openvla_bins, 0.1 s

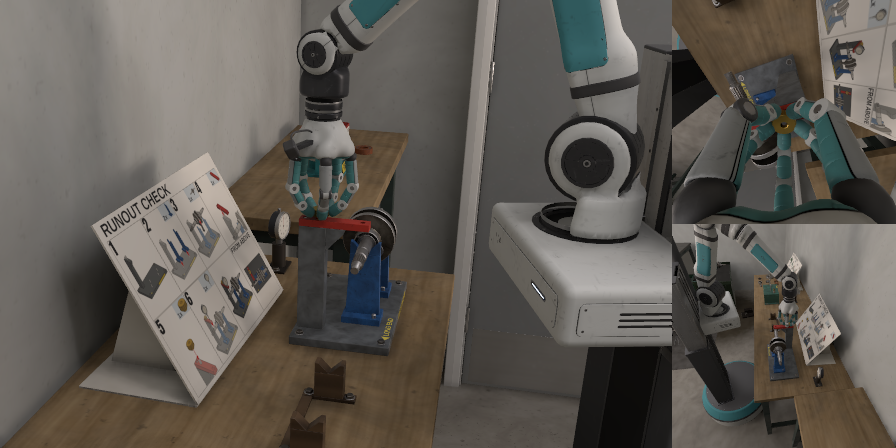R -25 -28 1320, -3 94 34, -13 -34 93, 23, tips 0 -19 147, 18 -7 146, 12 15 147, -11 16 146, -19 -5 146. Base. Camera 657, 3 -94 -34

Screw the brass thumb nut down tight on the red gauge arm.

128 128 128 127 150 136 13 128 128 128 128 128 128 128 128 128 128 128 128 128 128 128 128 128 128
